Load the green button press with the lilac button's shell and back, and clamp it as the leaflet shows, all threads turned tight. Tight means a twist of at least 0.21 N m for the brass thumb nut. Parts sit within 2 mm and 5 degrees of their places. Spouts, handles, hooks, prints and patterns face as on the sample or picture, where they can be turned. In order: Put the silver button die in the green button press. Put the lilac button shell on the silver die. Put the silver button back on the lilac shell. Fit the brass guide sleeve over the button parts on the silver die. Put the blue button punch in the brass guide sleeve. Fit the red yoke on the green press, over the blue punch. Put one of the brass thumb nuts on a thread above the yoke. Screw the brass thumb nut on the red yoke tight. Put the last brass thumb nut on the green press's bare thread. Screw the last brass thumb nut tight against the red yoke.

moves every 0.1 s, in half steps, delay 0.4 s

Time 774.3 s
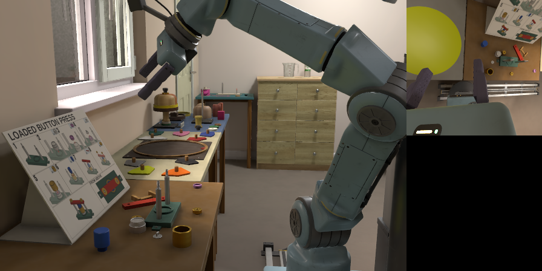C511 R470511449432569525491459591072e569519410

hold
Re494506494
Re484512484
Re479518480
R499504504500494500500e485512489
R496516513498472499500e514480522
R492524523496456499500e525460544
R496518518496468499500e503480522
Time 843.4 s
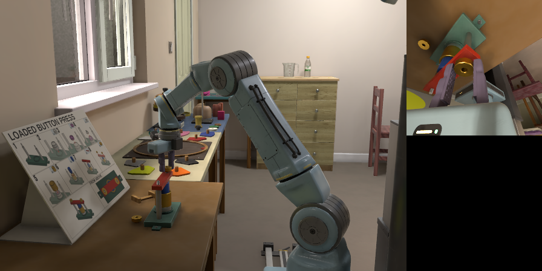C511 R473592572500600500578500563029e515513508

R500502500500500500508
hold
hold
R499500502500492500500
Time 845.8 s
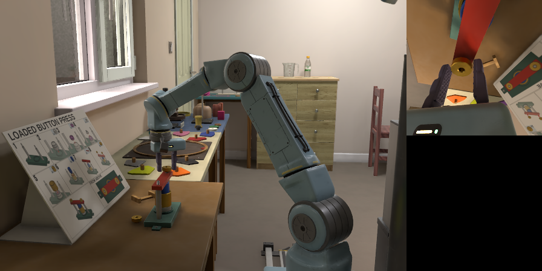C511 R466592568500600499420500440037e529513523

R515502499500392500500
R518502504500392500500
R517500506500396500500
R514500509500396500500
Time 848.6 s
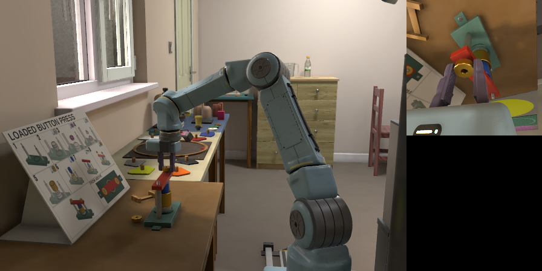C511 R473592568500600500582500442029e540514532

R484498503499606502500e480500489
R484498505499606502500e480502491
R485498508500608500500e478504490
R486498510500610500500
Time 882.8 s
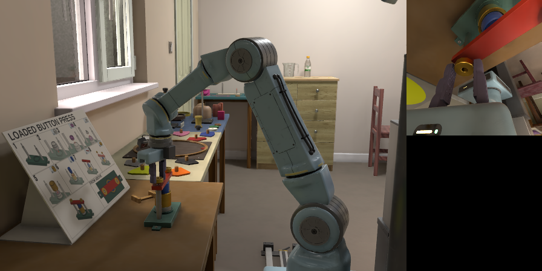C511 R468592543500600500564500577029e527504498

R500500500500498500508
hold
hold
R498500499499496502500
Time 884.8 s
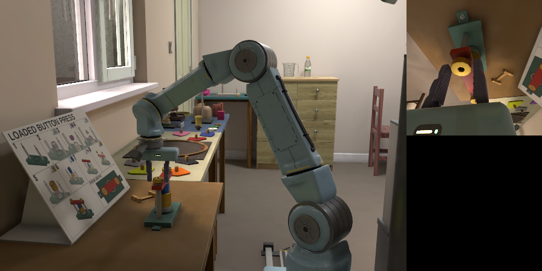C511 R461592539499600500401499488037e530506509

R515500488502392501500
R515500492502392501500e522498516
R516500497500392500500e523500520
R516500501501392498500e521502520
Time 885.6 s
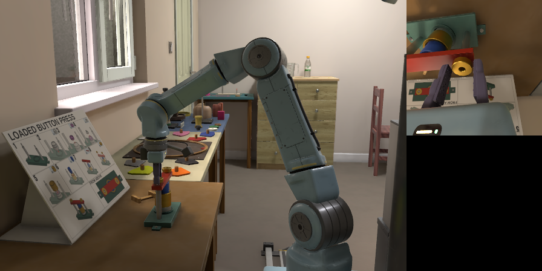C511 R466592535500600500518500402037e538506515

R510500514500396500500
R508500515500396500500
R503500516500398500500
R499500516500398500500e512520540
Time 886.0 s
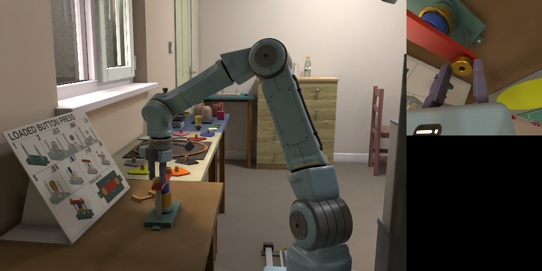C511 R469591537499600500582501443037e542507520

R497500516501394498500e509524543
R494502513501394498500e506528544
R487502508500400500488e507540561
R489500507500438500500e508534551
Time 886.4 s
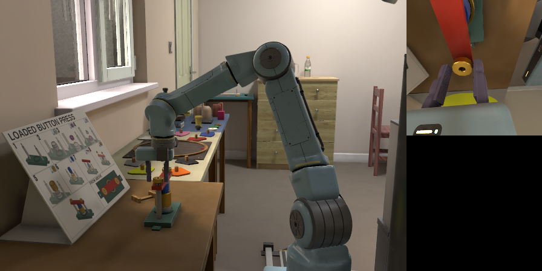C511 R470591540499600500598501518037e545510527

R497500503500478500500
hold
R501500498500500500493
hold
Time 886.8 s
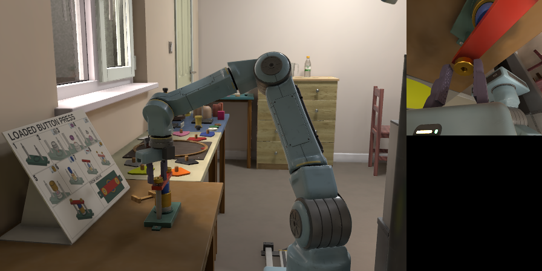C511 R468591543500600500567501575029e546517538

hold
hold
R504500495500544500500e495480471
R506500489500588500500
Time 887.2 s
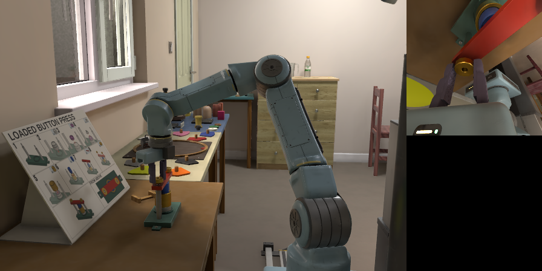C511 R468591543500600500565500576029e546517538

R504500487500602500500
R503500486500604500500
R501500485499606502500
R496500486499606502500
R494500485499604502500
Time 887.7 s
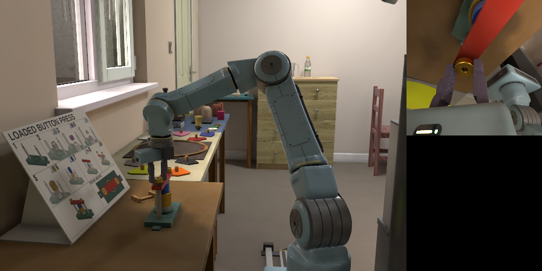C511 R469591541500600500590500543029e545512531

R491500489499604502500
R489500490499604502500
R486500491499604502500
R485500493499604502500
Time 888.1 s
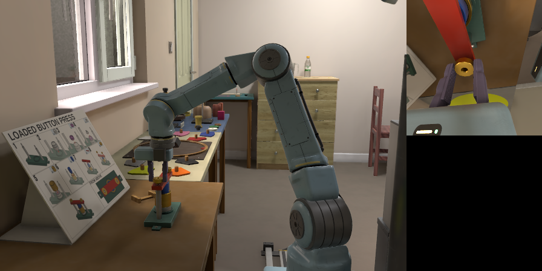C511 R469591539500600500594500467029e543508523

R484500497499604502500e482498483
R484500499499608502500e483500488
R482500502499608502500
R484500505499608502500
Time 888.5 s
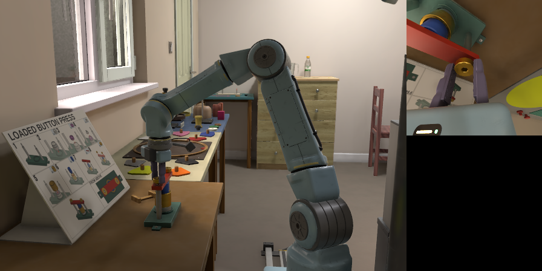C511 R468592537500600500544500410029e539506517

R485500508499608502500
R486500510499608502500
R489500513499610502500
R490500516499608502500
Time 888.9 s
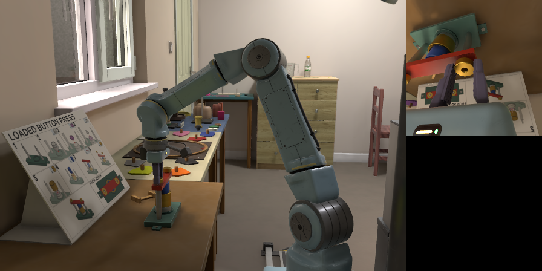C511 R465592536500600500465500406029e535506513

R494500517499608502500e489502494
R497500516499610502500e491500495
R501500517499614502500e491500490
R505500516499614502500
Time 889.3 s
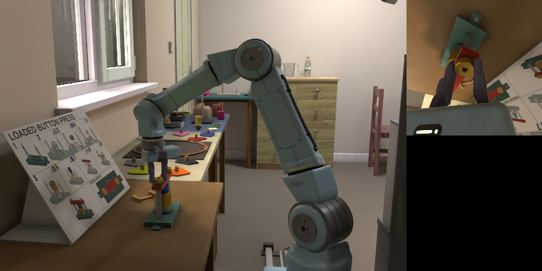C511 R463592538500600500408500461029e531506510

R508500515499614502500
R511500512499612502500
R511500510499610502500
R513502506500610500500
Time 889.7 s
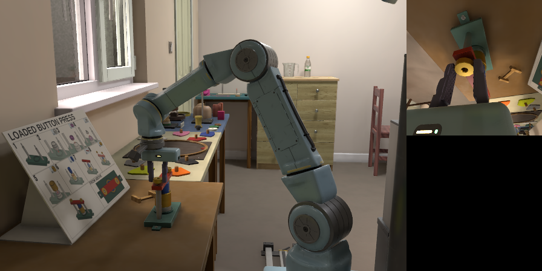C511 R462592541500600500409500541029e529506508

R514502503500608500500
R515502501500608500500e501494485
R513502498498608499500e503496486
R512502496498602499500e499496483
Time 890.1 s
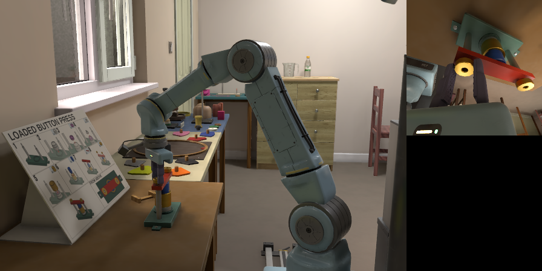C511 R465592543500600499470500596029e527505503

R508502496500566500500
R503502499500526500500
hold
hold
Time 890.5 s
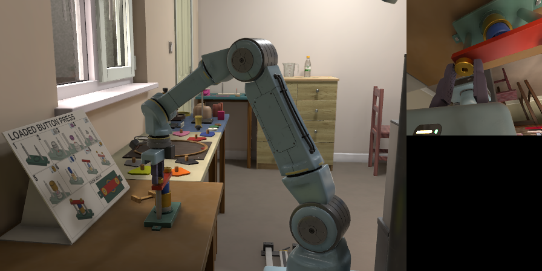C511 R467592543500600500549500587029e527504500

R500502500500498500510
R500502500500498500508
hold
hold
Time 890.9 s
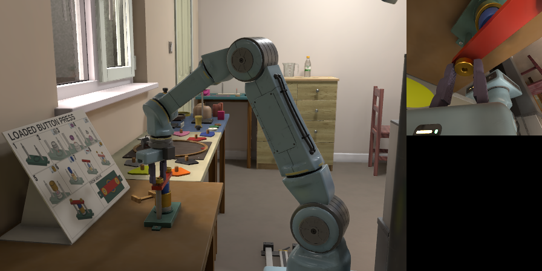C511 R468592543500600500566500575029e527504499

R500500500500494500500
R496498505500460500500
R492498510500422500500
R488500511500400500500
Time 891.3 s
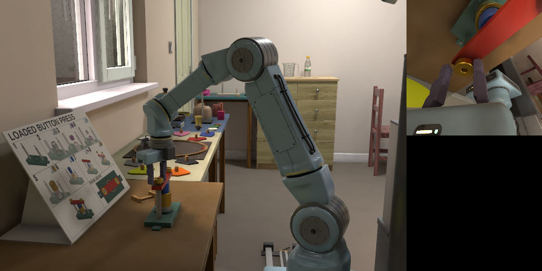C511 R468592543500600500566500575037e527504499

R485500506500394500500
R483500501500390500500
R482500496502388501500e505506523
R483500494502388501500e507506523
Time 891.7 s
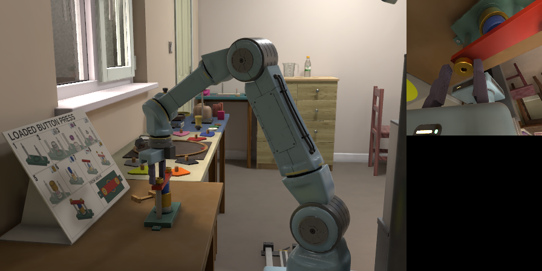C511 R467592544500600500532500595037e527505502

R487500489500388500500e504504518
R490500486501388498500e505502516
R492500485503386499500
R494500485502386501500
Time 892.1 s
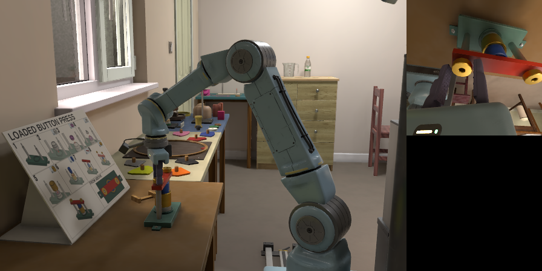C511 R463592544499600500451499587037e528506506

R498500482500386500500
R502500482500386500500
R506500483500388500500
R509500486502390501500e518500515
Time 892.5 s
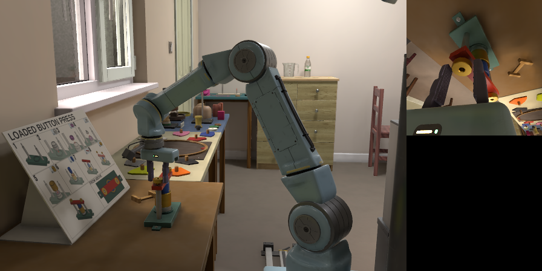C511 R461592541500600500402500521037e529506509

R510500489502392501500e522500516
R514500490503394499500e521498513
R515500492501392498500
R516500497500392500500
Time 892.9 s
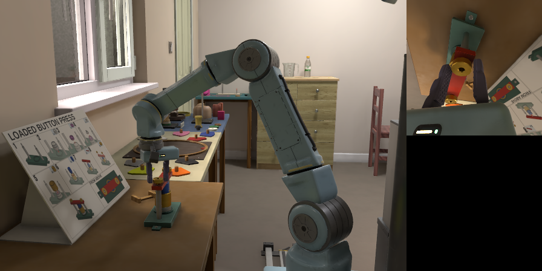C511 R462592537499600499420499440037e533506512

R516500501500394500500
R516500501500394500500
R515502505500396500500e522504522
R514500509500396500500e522508529
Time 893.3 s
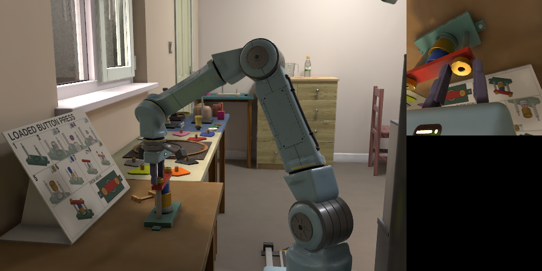C511 R465592535500600500488500401037e537506515

R513500513500398500500e522508529
R508500513502396501500e519510530
R506500515502396501500
R503500516500396500500
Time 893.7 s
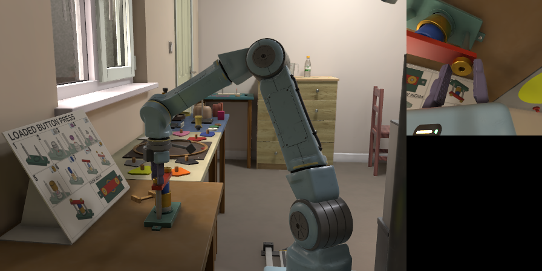C511 R468592536500600500562500422037e541507520

R501500517500396500500
R497502516500396500500
R492502512501392498500e508540564
R487502508501400498489e511560586
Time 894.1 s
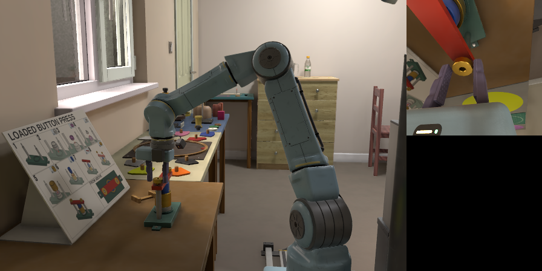C511 R470592539499600500599501488037e545510527

R491500508500438500500e508548564
R495500503500478500500
hold
R501500498500500500492
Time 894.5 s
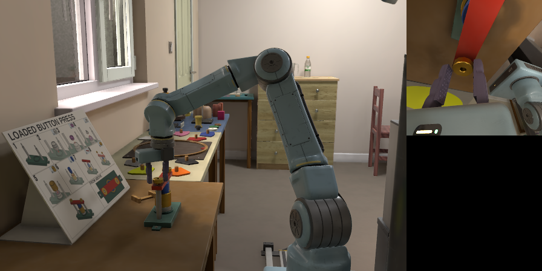C511 R469592542500600500578500562037e547518540

hold
hold
R501500498500502500504
hold
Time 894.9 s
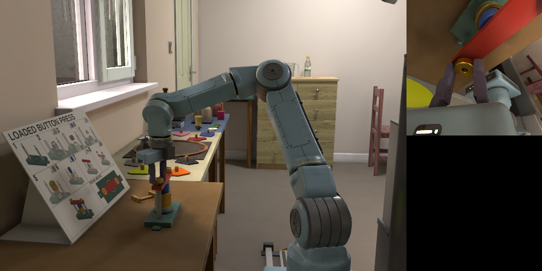C511 R468592543499600500565500576029e547520543

hold
hold
hold
R504502495498542499500e491468457
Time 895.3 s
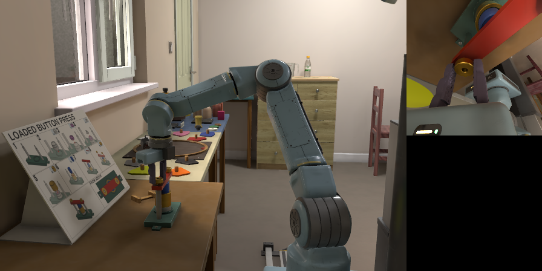C511 R468592543499600500566500575029e547520542

R506500489498586499500e488450430
R504500487500604500500
R503500486500604500500
R499500485500606500500
R496500486500604500500
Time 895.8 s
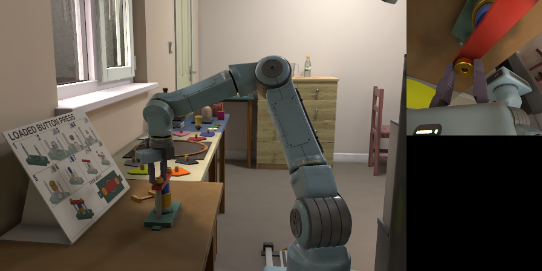C511 R469592542500600499586501551029e546515535

R494500485500606500500
R489500488500604500500e484488471
R487500489500604500500e483492475
R486500491500606500500e481492475
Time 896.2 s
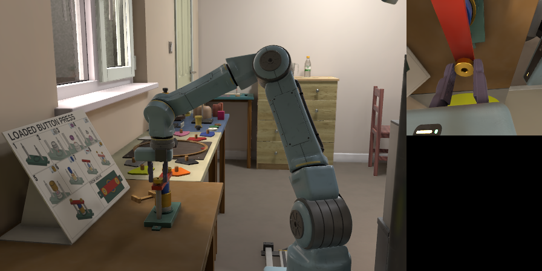C511 R469592539499600499597500477029e544510526

R484500492500610500500
R482500496499608502500
R481500500499608502500
R482500502499608502500
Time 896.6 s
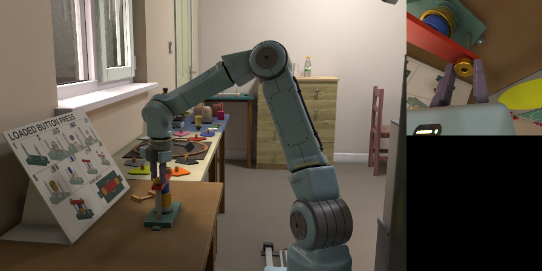C511 R468592537500600500552500415029e540507520

R483500507499608502500
R484500509499608502500e482502492
R485500512499608502500e484502492
R489500513499608502500e484502490
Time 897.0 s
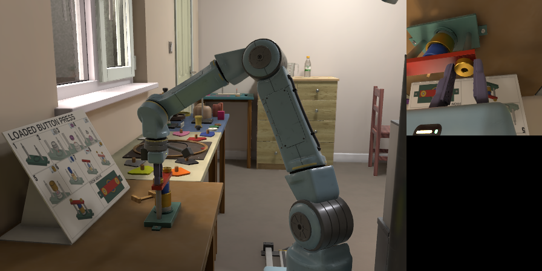C511 R465592536500600500473500404029e536506515

R490500516499612502500
R494500517499614502500
R498500518499614502500
R501500517499612502500
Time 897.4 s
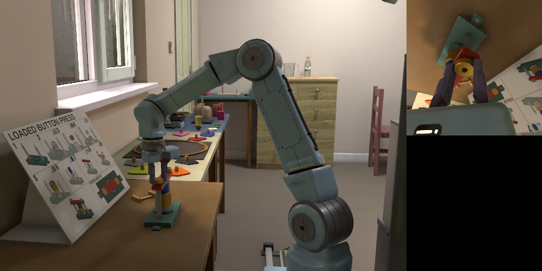C511 R463592538500600500412500453029e532506512

R505500516500616500500
R508500515500616500500e496498488
R511500512500612500500
R512500508500612500500
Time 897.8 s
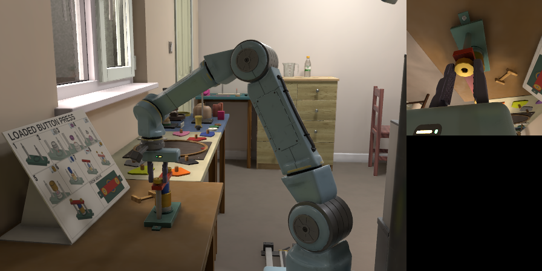C511 R462592541500600499406500535029e529506509

R513500506500610500500
R514500503497608501500
R513500500497598501500
R509498499498570499500
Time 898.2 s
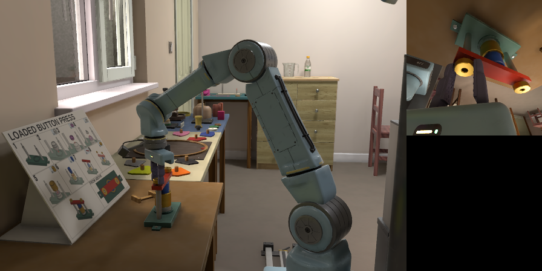C511 R464592543500600500465500594029e528506505

R505498497500546500500
R505498497500536500500
R505498497500534500500
R503498497498534499500e504498499
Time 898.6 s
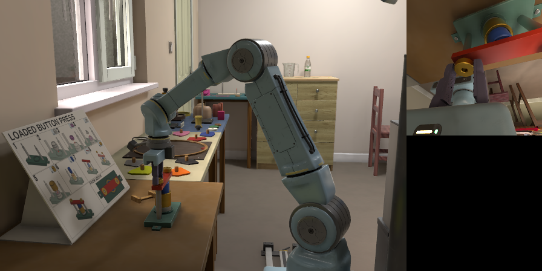C511 R467592543500600500532500595029e527505501

R503498497498534499500
R503498497500526500500
hold
hold
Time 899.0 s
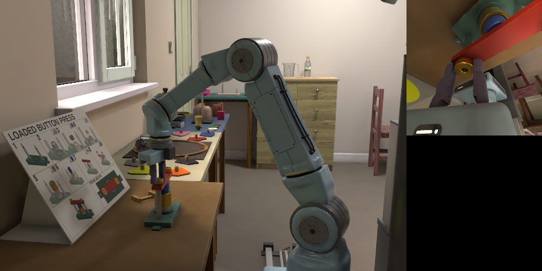C511 R468592543500600500556500583029e528505500

R500498500500500500510
R500498500500500500508
hold
hold
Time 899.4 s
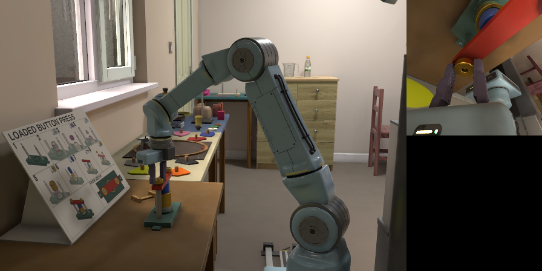C511 R468592543500600500565500576029e528504500

hold
R497500503500474500500
R493500508500432500500
R490500511500402500500
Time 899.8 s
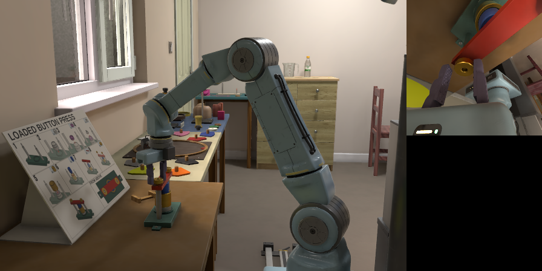C511 R468592543500600500565500576037e528504500

R487500508500394500500
R484502503500392500500
R484502499502392501500e504506525
R485500495502392501500
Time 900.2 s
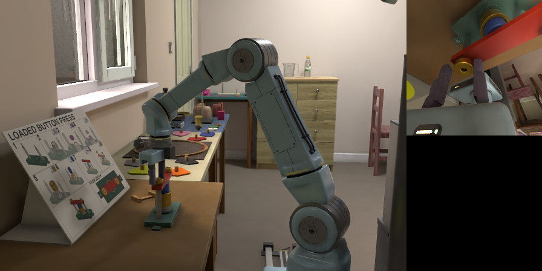C511 R467592544500600500527500596037e528505502

R486498491500390500500
R486500487501386498500
R490500486503386499500
R493500483502386501500e511502516
